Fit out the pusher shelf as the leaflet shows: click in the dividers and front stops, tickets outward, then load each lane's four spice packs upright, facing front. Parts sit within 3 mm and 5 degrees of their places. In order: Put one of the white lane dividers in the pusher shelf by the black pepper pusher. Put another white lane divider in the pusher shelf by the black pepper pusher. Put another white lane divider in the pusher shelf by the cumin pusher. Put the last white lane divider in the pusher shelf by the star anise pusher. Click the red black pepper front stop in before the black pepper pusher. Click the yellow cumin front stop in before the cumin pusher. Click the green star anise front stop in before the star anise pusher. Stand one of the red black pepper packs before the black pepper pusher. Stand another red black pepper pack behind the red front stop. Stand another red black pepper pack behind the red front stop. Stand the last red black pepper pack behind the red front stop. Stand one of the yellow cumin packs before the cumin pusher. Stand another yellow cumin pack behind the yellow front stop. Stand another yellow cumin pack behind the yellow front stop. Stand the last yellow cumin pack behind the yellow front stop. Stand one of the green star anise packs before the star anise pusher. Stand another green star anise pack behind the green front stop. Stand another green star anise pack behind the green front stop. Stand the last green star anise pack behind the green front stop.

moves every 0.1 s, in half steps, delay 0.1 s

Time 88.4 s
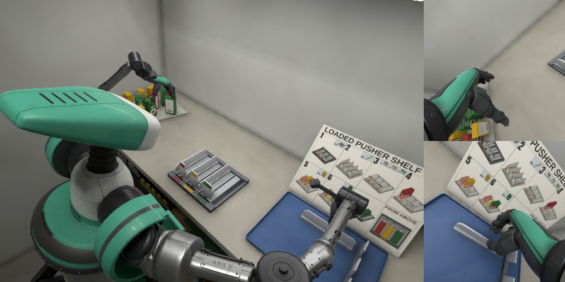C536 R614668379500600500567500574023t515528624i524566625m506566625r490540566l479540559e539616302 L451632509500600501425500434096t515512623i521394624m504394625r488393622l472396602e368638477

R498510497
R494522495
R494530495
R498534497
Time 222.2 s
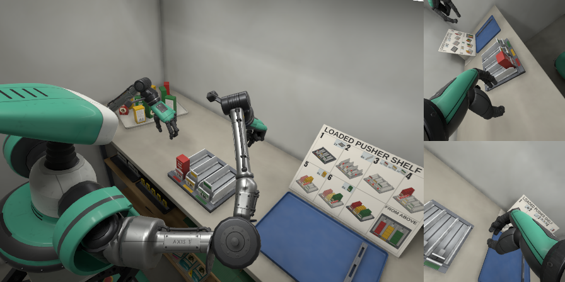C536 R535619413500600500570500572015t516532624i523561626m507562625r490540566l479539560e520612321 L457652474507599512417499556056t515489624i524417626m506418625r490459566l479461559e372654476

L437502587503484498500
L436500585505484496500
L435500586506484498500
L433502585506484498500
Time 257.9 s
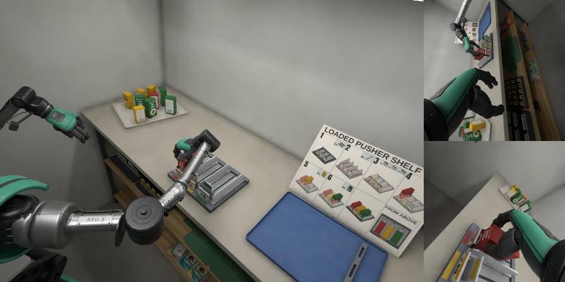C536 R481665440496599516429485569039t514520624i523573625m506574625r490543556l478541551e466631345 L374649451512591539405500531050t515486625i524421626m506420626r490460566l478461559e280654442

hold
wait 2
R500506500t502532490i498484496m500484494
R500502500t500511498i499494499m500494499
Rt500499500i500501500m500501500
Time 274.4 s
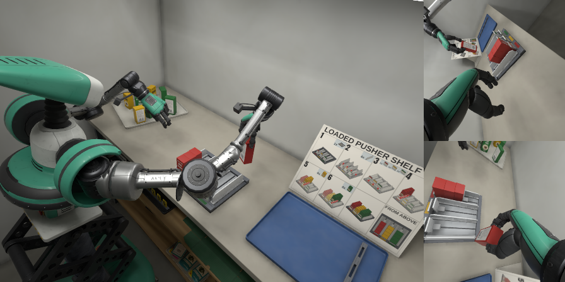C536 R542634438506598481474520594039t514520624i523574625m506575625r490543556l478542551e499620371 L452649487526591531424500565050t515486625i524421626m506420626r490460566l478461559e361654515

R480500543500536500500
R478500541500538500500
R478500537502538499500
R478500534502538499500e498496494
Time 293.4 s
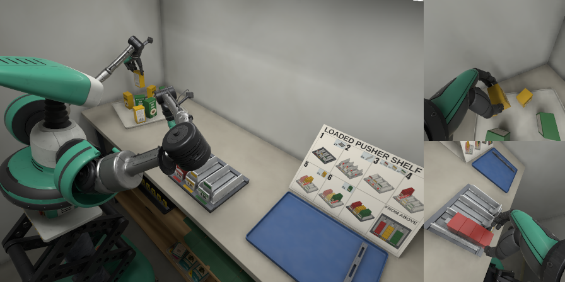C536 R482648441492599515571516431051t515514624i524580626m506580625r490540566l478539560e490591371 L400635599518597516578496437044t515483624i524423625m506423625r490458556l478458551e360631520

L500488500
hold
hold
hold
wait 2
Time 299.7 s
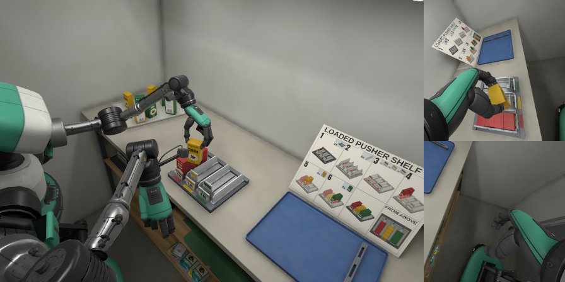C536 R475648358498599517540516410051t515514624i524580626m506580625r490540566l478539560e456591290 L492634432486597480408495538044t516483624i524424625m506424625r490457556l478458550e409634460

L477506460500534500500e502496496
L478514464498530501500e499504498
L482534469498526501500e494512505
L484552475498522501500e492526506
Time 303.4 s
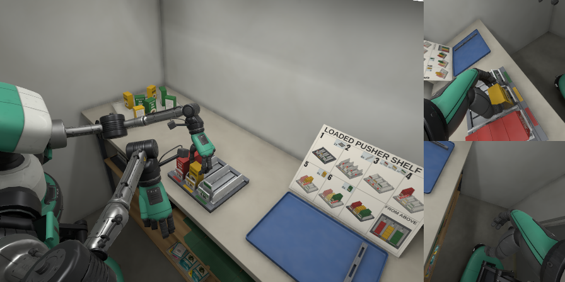C536 R475648358498599517540516410051t515514624i524580626m506580625r490540566l478539560e456591290 L495661430485599498431491572044t516483624i524424625m507424626r490457556l478458550e410639457

L495512496495502504500
L495506496495500504500
L495508496496500505500
hold
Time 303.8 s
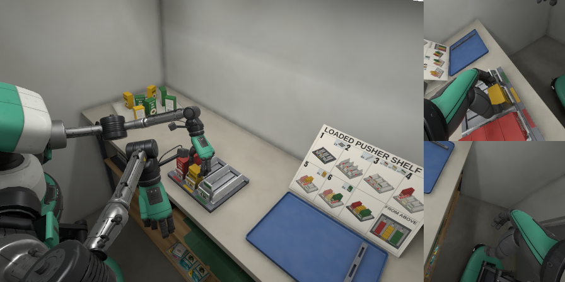C536 R475648358498599517540516410051t515514624i524580626m506580625r490540566l478539560e456591290 L494663429481598494431491572044t516483624i524424625m506424626r490457556l478458550e410640457

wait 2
L500504500t500477495i499511498m500511497
L500500500t499500500i500501500m500501500
Lt500501500i500499500m500499500
L500500500t500501500i500498500m500498500
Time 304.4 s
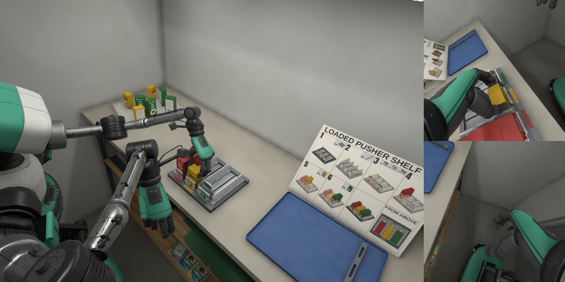C536 R475648357498599517540516410051t515514624i524580626m506580625r490540566l478539560e456591290 L494663428480598493432491572048t516486625i524423625m507423626r490457556l478458550e410640456

L500492500t500500499i500498500m500498500
L502480499t500501500i500498500m500498500
L502466499t499505500i500494500m500495500r500502504l500501503
L499456498t499504500i499496500m500496500
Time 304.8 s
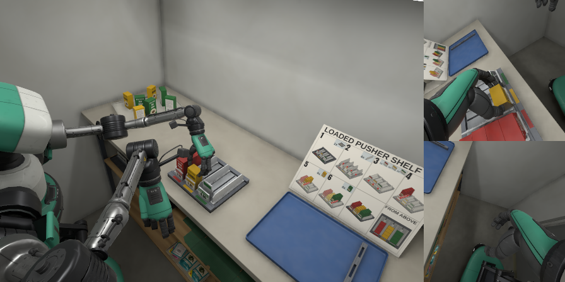C536 R475648358498599517540516410051t515514624i524580626m506580625r490540566l478539560e456591290 L494661428480598493432491572052t516488624i524420626m507420626r490457556l478458551e411639456

L499452498t499501500i499499500m500499500r500502507l501502506e504468499
L500452500t499498500l501501503
L501460502i500502500r500500503
L499470498t500498500r500500502l500500502
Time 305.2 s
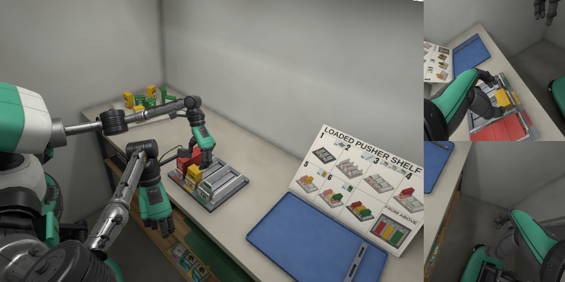C536 R475648358498599517540516410051t515514624i524580626m506580625r490540566l478539560e456591290 L494651428480598494432491572056t515489624i523418626m507418626r490459563l479460556e412633455

L500482500r500500502
Lt500499500r500500502
Lr500500502l500500502
hold
hold
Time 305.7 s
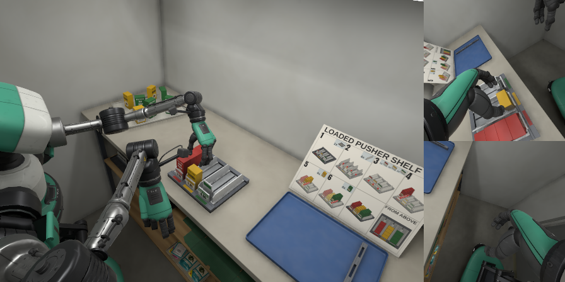C536 R475648358498599517540516410051t515514624i524580626m506580625r490540566l478539560e456591290 L494648428480598493432491572054t515488624i524419626m507418626r490459565l478461558e413630454

Ll501500501 B503506508
B509517523
B515528538
B519538551
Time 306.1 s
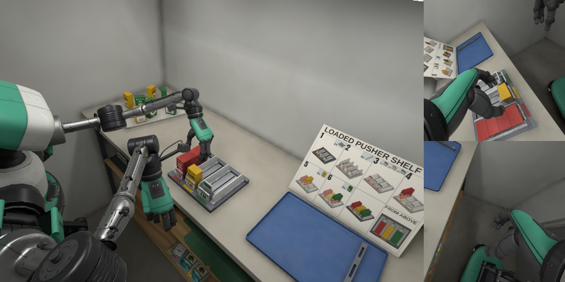C536 R475648366497598517544517412051t515514624i524580626m506580625r490540566l478539560e458591296 L491647438480598494428490569054t515488624i524419626m507418626r490459566l479461560e410630460

B523547561
L495500504497500500500 B525551567
B525553570
B525551569
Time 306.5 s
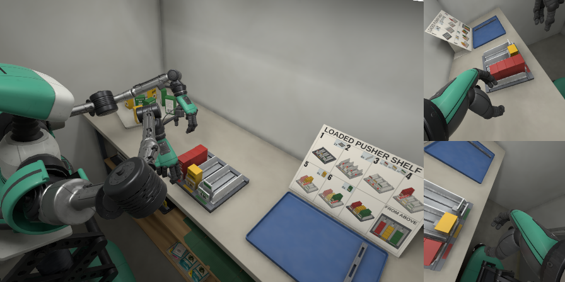C536 R471648413494599516560516421051t515514624i524580626m506580625r490540566l478539560e467591336 L473648486482598488417491555054t515488624i524419626m507418626r490459566l479461560e391630488

B523547563
B520539553
B515530540
B510518525
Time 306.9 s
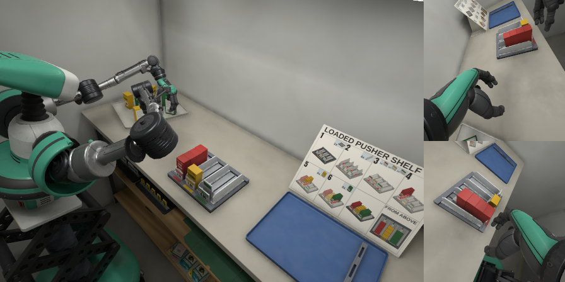C536 R459648453492599514573515433051t515514624i524580626m506580625r490540566l478539560e469591379 L448649525485598485408492539054t515488624i524419626m507418626r490459566l479461560e365631514

hold
hold
hold
L500498500
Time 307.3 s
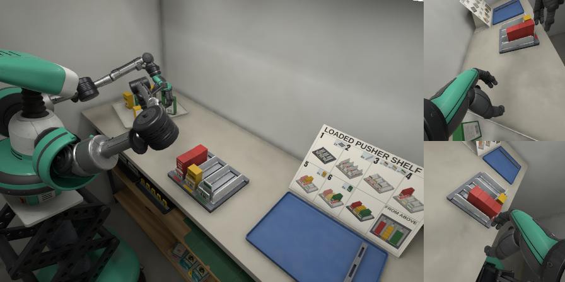C536 R457648458491599514574516435051t515514624i524580626m506580625r490540566l478539560e468591389 L444648530485598485407491537054t515488624i524419626m507418626r490459566l479461560e359631520

hold
hold
hold
hold
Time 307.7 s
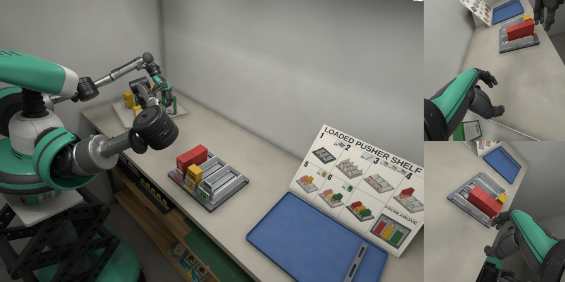C536 R456648459491599514575516435051t515514624i524580626m506580625r490540566l478539560e468591389 L444648531485598485407491537054t515488624i524419626m507418626r490459566l479461560e359631520

hold
hold
L483500520504504499500t500504500i500496500m500496499
L466500541508508497500t500505500i500495500m500495499
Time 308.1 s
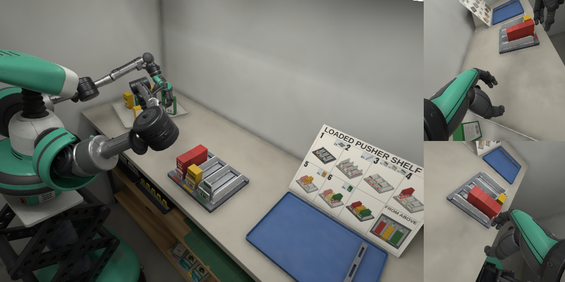C536 R457648458491599514574516435051t515514624i524580626m506580625r490540566l478539560e468591389 L444648530485598485408491537054t515488624i524419626m507418626r490459566l479461560e359631519

L450500557512512496500
L440502567515514494500
L434502572515514494500
L431502571515516494500
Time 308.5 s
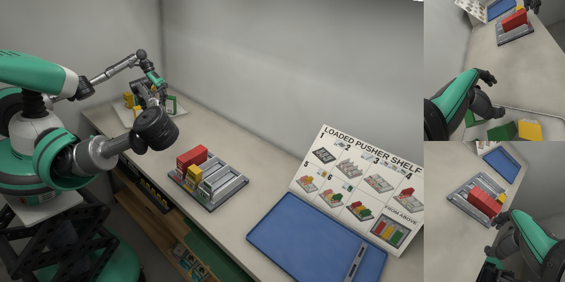C536 R457648458491599514574516435051t515514624i524580626m506580625r490540566l478539560e468591389 L432648544488599496411491544064t515492624i524414626m507414625r490459566l479461560e352631524

L431502571515516494500
L431502569517516492500
L429502565517516492500e444500519
L426502565516516491500
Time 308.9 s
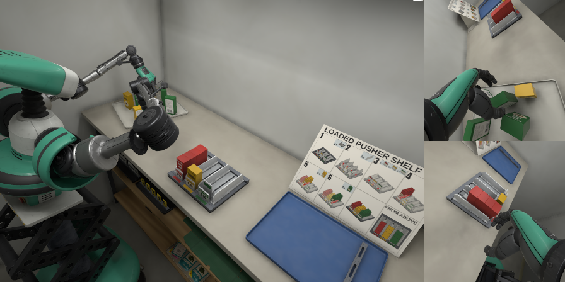C536 R457648458491599514574516435051t515514624i524580626m506580625r490540566l478539560e468591389 L418649560494599510416490553064t515492624i524414626m507414625r490459566l479461560e341633528

L423502565516516491500
L424502562516518491500
L424502559516518491500
L425504553514516489500
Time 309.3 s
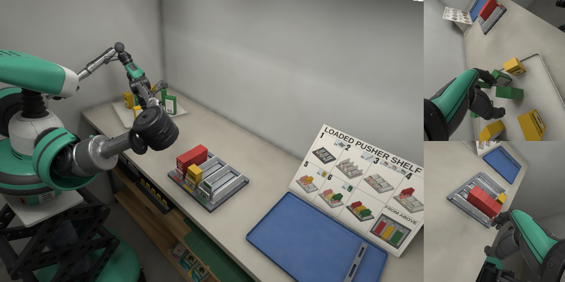C536 R457648458491599514574516435051t515514624i524580626m506580625r490540566l478539560e468591389 L401649574503598522423488563064t515492624i524414626m507414625r490459566l479461560e329634531

L437510542513514490500
L450514533510512493500
L464520522506508495500
L477520512505504496500
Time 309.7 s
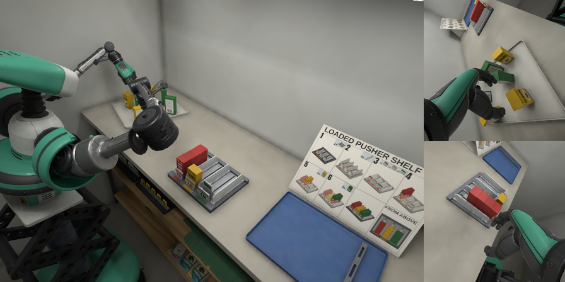C536 R457648458491599514574516435051t515514624i524580626m506580625r490540566l478539560e468591389 L389652583512595529429488569064t515492624i524414626m507414625r490459566l479461560e319636532

L488516507
L492508503
L496504501500502500500
hold
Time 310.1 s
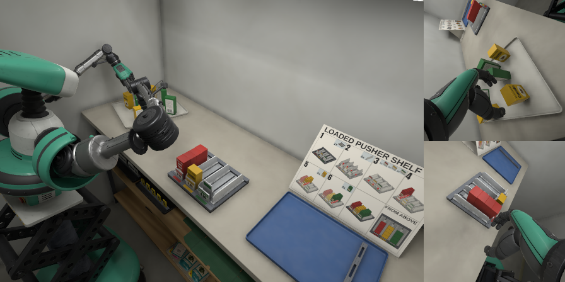C536 R457648458491599514574516435051t515514624i524580626m506580625r490540566l478539560e468591389 L386655584514594531430487570064t515492624i524414626m507414625r490459566l479461560e316638532

L500500500
hold
L500500500
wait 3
L492504496500498500500
L484512495
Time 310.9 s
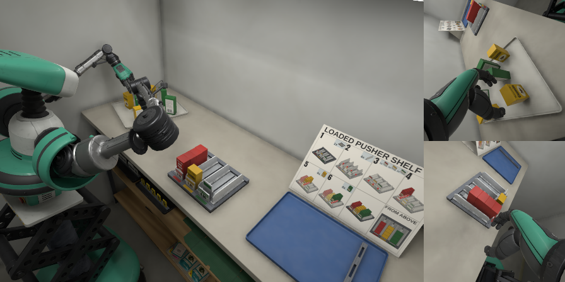C536 R457648458491599514574516435051t515514624i524580626m506580625r490540566l478539560e468591389 L386655584514594531430488570064t515492624i524414626m507414625r490459566l479461560e316638532

L486524498501498502500
L494536499
L500540500e485514496
L502536499
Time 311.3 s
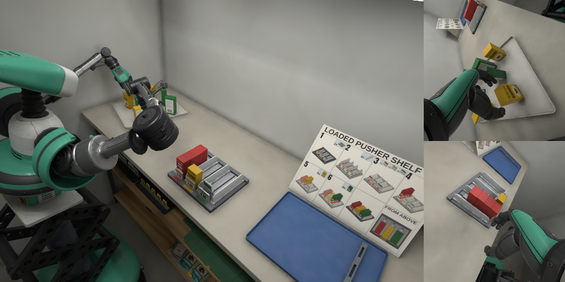C536 R457648458491599514574516435051t515514624i524580626m506580625r490540566l478539560e468591389 L384660584513594531429487569064t515492624i524414626m507414625r490459566l479461560e312641531

L500528500
L499520498
L499512498
L500506500
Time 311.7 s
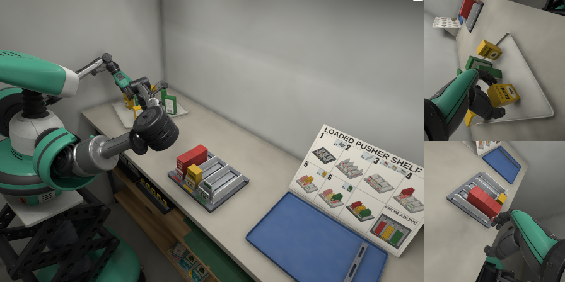C536 R457648458491599514574516435051t515514624i524580626m506580625r490540566l478539560e468591389 L384667584513594531429486569064t515492624i524414626m507414625r490459566l479461560e310644531

L500502500
hold
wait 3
Lt500494500i500504500m500505500
hold
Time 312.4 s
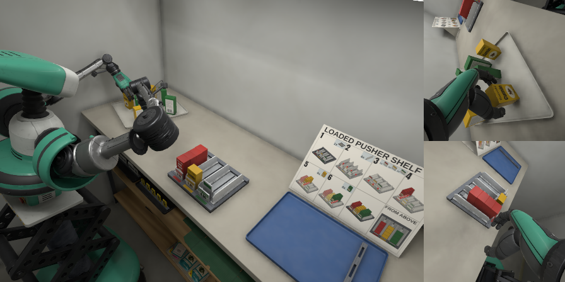C536 R457648458491599514574516435051t515514624i524580626m506580625r490540566l478539560e468591389 L384668584513594531429487569064t515492624i524414626m507414625r490459566l479461560e310644530

Li500505500
Lt500496500i500505500m500505500
Lt500496500i500505500m500505500
Li500505500
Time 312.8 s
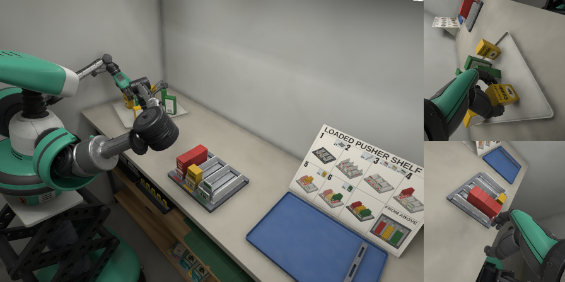C536 R457648458491599514574516435051t515514624i524580626m506580625r490540566l478539560e468591389 L384668584513594531429487569053t515487624i524419626m507419625r490459566l479461560e310644530

Lt500501500i500501500m499500500
Lt501484498i499507499m499506499r500500499l500500499
Lt502468492i499515497m499514496r500500497l500500497
Lt504457486i498521495m500520494
Lr500500497
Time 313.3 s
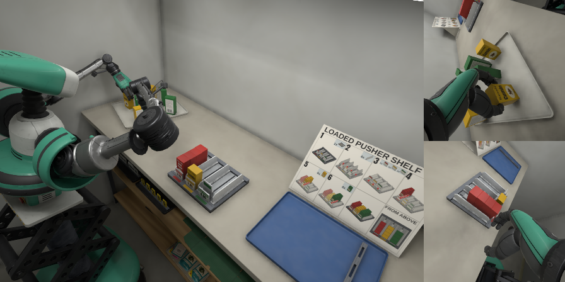C536 R457648458491599514574516435051t515514624i524580626m506580625r490540566l478539560e468591389 L384668584513594531429487569047t515484624i523422625m506422625r490459565l479461559e310644530

Lt504459486i498524495m499522493r500500497l501499498
Lm499522493l501499498
Lr500500497l501499498
L500496500r500500497l500500498
L500488500
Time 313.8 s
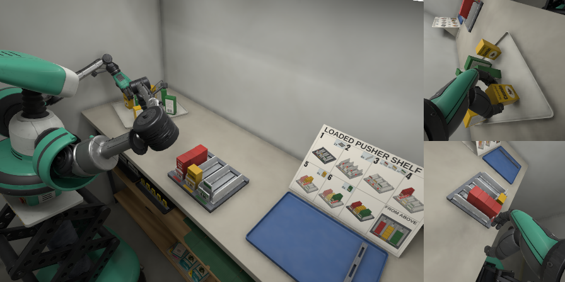C536 R457648458491599514574516435051t515514624i524580626m506580625r490540566l478539560e468591389 L384668584513594531429487569045t515483624i524423626m506423625r490459561l479460555e310644530

L500466500r500499497l500500498
L500438500
L500420500
L502416499t504458485r500499499l500499499
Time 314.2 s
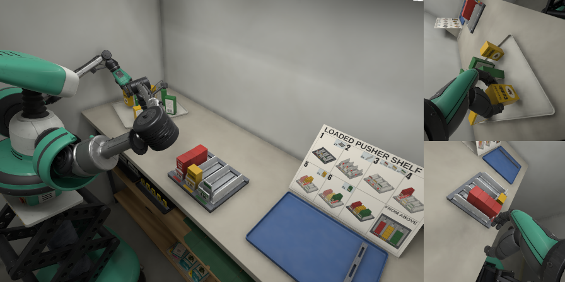C536 R457648458491599514574516435051t515514624i524580626m506580625r490540566l478539560e468591389 L384661584513594531429487569045t515483624i524423626m506423625r490459558l479459553e312641531

L502420499
L500428500
L500440500r499499499l500499499
L500454500
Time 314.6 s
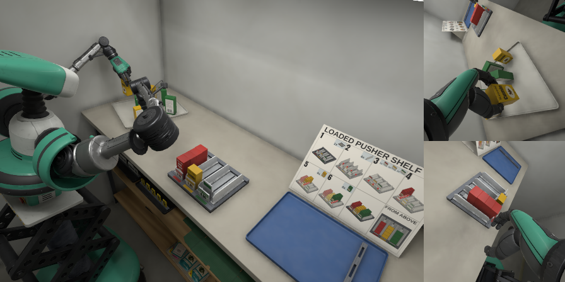C536 R457648458491599514574516435051t515514624i524580626m506580625r490540566l478539560e468591389 L384644584513594531429487569045t515483624i524423626m506423625r490458557l478459552e317633532

L500468500
L500480500
L500490500
L500494500
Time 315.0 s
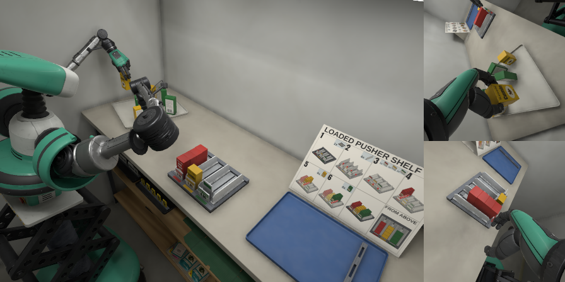C536 R457648458491599514574516435051t515514624i524580626m506580625r490540566l478539560e468591389 L384636584513594531429487569045t515483624i524423626m506423625r489457556l478458551e319629533

hold
hold
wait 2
B500498498
B498491490
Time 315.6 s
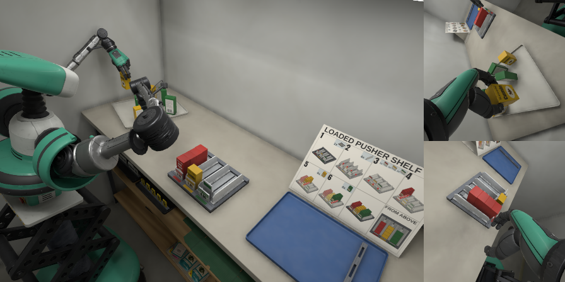C536 R457648458491599514574516435051t515514624i524580626m506580625r490540566l478539560e468591389 L384636584513594531429487569045t515483624i524423626m506423625r489457556l478458551e320628533

B495482480
B492472470
B490464461
B488457454
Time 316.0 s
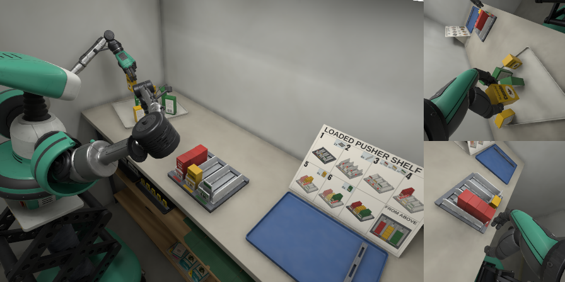C536 R463648447492599514571515431051t515514624i524580626m506580625r490540566l478539560e471591376 L397636577515594530433487573045t515483624i524423626m506423625r489457556l478458551e331628528

B486452448
B485449444
B485448442
B485448443
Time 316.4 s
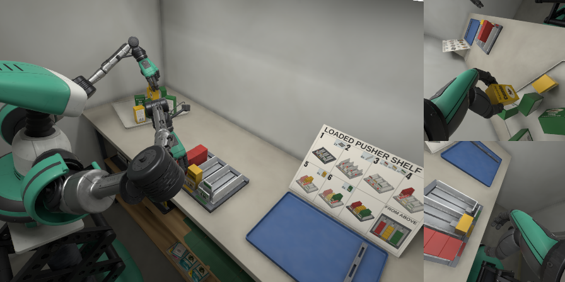C536 R479648412494599515559516421051t515514624i524580626m506580625r490540566l478539560e476591341 L434636549519594528445487583045t515483624i524423626m506423625r489457556l478458551e361628512

B485450446
B487454450
B489460457
B491468465
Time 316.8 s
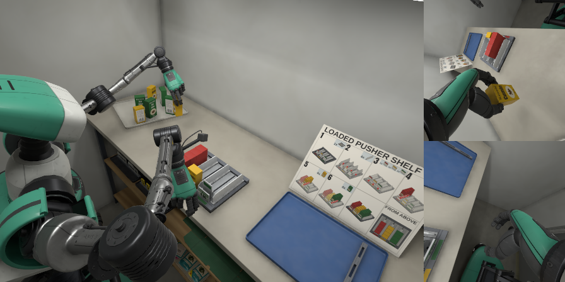C536 R490648371497599517546516413051t515514624i524580626m506580625r490540566l478539560e475591303 L468636515523594525459486590045t515483624i524423626m506423625r489457556l478458551e390628491

L498502507499500498500 B494477475
B497487485
L496502508
hold
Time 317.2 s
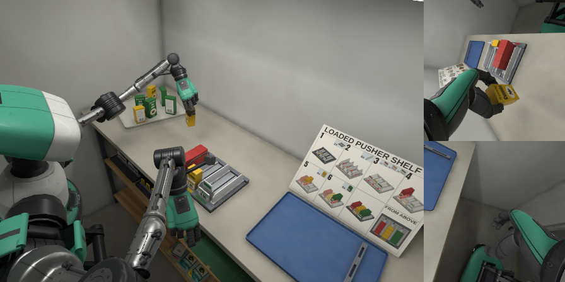C536 R493648351498598517539517409051t515514624i524580626m506580625r490540566l478539560e473591284 L483635496525594523467486593045t515483624i524423626m506423625r489457556l478458551e402628479

hold
hold
hold
hold
